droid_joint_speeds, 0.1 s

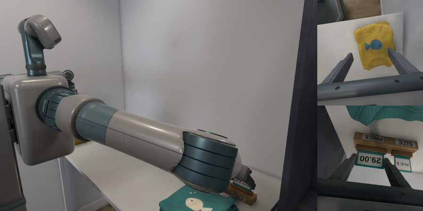R joints 72 79 -97 108 -143 34 60, 640 -517 78, 71 0 -71, 0 100 0, 79. L joints 76 101 -70 119 -84 95 18, 350 593 230, -1 0 -100, -1 100 0, 100. Torso joints 721. Base. Camera -114 -859 582, 64 73 -22, 75 -66 -2

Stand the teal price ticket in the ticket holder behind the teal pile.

[-0.01, 0.00, 0.01, 0.01, -0.05, 0.02, 0.03, 0.29, 0.00, 0.00, 0.00, 0.00, 0.00, 0.00, 0.00, 0.21, 0.000, 0.000, 0.000, 0.00]
